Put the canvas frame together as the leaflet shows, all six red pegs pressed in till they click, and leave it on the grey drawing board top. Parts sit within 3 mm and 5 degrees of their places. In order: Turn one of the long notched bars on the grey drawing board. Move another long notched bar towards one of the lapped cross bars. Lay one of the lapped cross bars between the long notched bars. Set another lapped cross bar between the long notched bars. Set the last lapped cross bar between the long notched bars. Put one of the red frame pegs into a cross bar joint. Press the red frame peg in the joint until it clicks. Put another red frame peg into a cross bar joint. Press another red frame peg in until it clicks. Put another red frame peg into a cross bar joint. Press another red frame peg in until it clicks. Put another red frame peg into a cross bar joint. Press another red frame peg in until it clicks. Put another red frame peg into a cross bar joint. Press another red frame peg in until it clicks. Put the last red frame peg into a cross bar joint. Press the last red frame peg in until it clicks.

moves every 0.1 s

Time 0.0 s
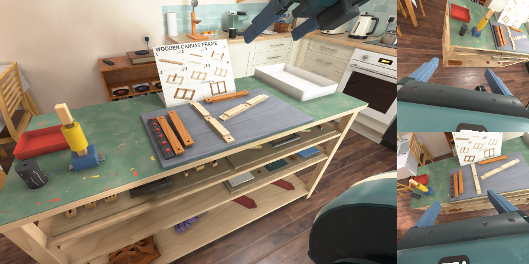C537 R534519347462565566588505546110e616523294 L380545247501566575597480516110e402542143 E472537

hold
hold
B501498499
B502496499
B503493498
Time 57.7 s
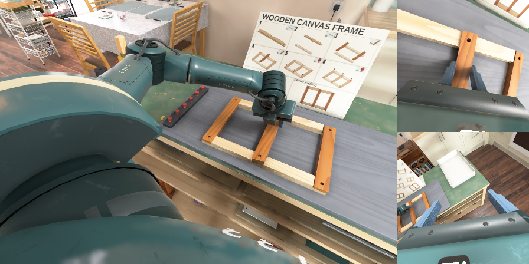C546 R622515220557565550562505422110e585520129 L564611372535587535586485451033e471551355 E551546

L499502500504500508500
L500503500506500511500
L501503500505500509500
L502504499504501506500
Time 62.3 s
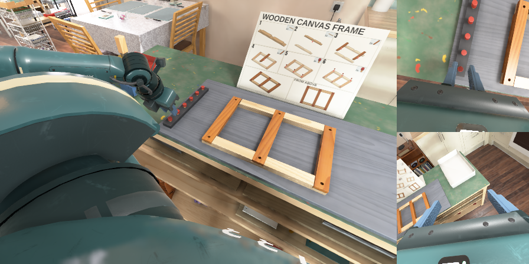C546 R622515220557565550562505422110e585520129 L477604377523589540587500450026e402534319 E551546

L498512500
L498514500
L499513500
L500510499
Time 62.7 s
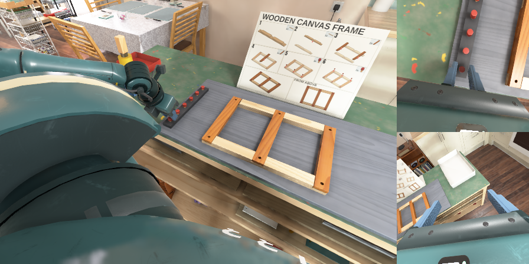C546 R622515220557565550562505422110e585520129 L476609377523589540587500450026e402534320 E551546

L500505499
hold
hold
L500500500500500500474
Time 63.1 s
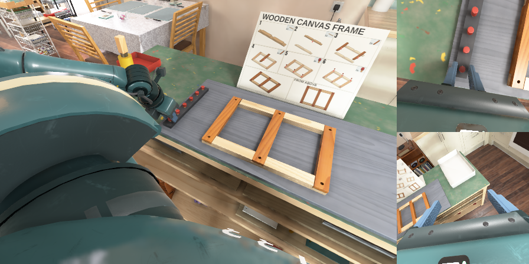C546 R622515220557565550562505422110e585520129 L476610377523589540587500450026e403534321 E551546

hold
hold
hold
hold
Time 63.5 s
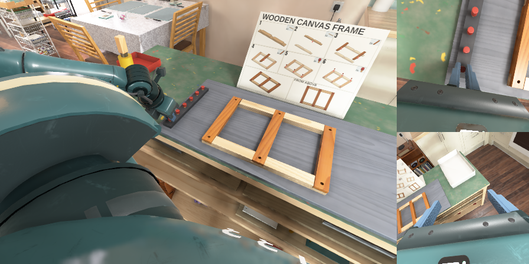C546 R622515220557565550562505422110e585520129 L476610377523589540587500450013e403534321 E551546

hold
L500493500
L501485500
L505476499500501500500e498502496
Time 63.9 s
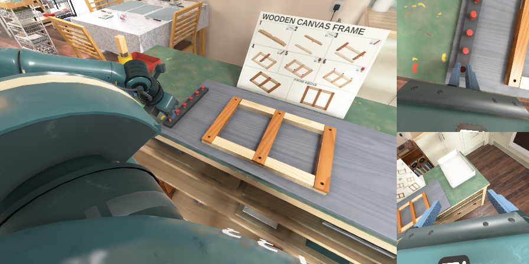C546 R622515220557565550562505422110e585520129 L476606377523589540587500450013e402534320 E551546

L512473496500503500500e498504498
L526478490500505500500
L539486484500507500500
L548493480499509500500
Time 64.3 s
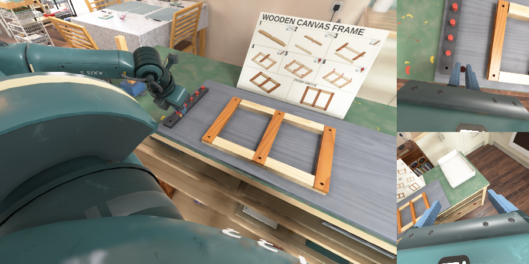C546 R622516220557565550562505422110e585520129 L488598372526589538582500443013e404536323 E551546

L551497478499509500500
L553499476500509500500
L552500475500509500500
L551499474500509500500
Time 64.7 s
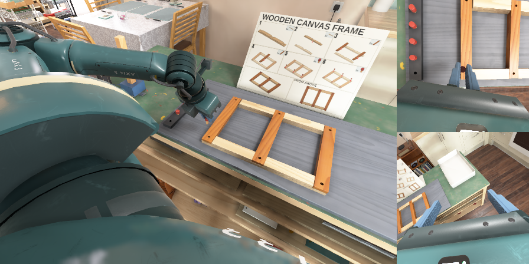C546 R622516220557565550562505422110e585520129 L510598362530589534574501433013e417538338 E551546

L550498473500509500500
L549498471500508500500
L549499471500508500500
L548499470500509500500e553505522
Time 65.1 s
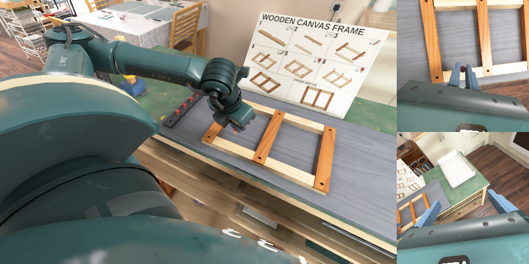C546 R622516220557565550562505422110e585520129 L531597350534589531566501425013e437542350 E551546

L548500467500509500500
L546499466500509499500
L545500465499509500500
L544501464499509500500
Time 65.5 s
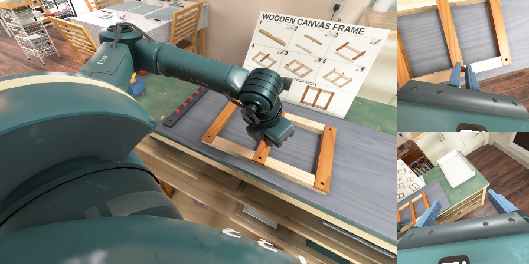C546 R622515220557565550562505422110e585519129 L550596336537589526555501417013e460544355 E551546

L544501463500509500500e558502500
L544501463500510499500
L543501463500510499500
L538506466499509499500
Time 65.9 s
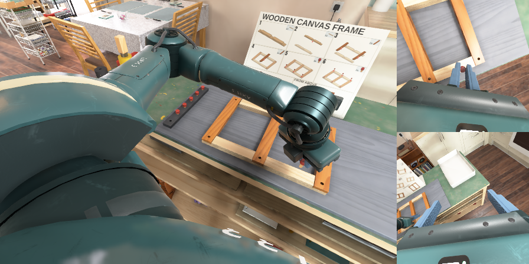C546 R622515220557565550562505422110e585520129 L569597321540589521544501410013e483546354 E551546

L532511471500508500500
L520514481500505500500
L510514489
L503509497500501499500
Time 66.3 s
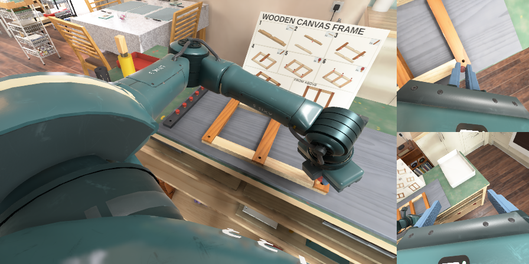C546 R622515220557565550562505422110e585520129 L576603314542589518538501408013e494549350 E551546

hold
L500500501
hold
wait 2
L505501502
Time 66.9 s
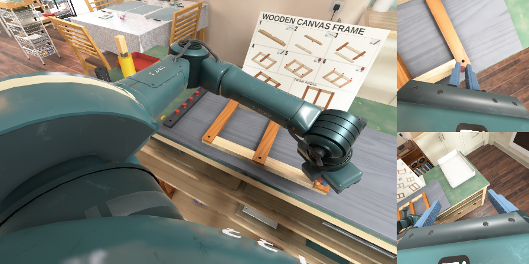C546 R622515220557565550562505422110e585520129 L576603314542589518537501407013e495550350 E551546

L510502503
L512502504500500501500
L511502503
L507502502
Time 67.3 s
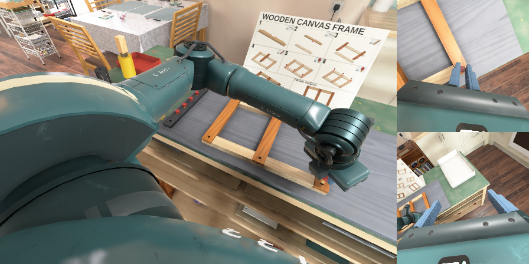C546 R622515220557565550562505422110e585520129 L581604315541589518537502407013e497550349 E551546

L503503501
L500504500
L499505500e500500500
L499505500e500499500
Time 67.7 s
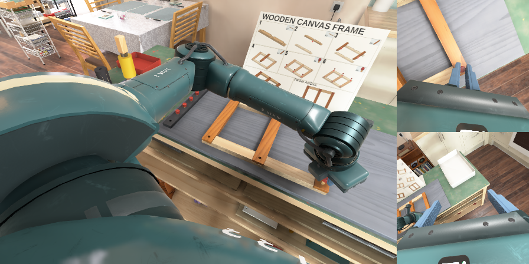C546 R622515220557565550562505422110e585520129 L581606315541589518537502407013e498551349 E551546

L499505500
L500506500
L500506500
L500505500
